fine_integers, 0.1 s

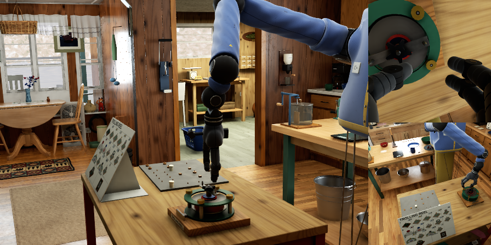R 737 64 999, -2 -21 -98, -7 -97 22, 51, tips 0 -38 176, 15 36 178, -15 36 178. Base. Camera 1013 1394 1396, -13 -98 -17, -99 14 -3
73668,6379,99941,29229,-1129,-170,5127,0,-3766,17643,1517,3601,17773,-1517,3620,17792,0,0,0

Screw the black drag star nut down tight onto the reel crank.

74088,7267,99706,29652,-1139,-155,2978,0,-2545,17642,1517,2463,17774,-1517,2401,17793,0,-5,2
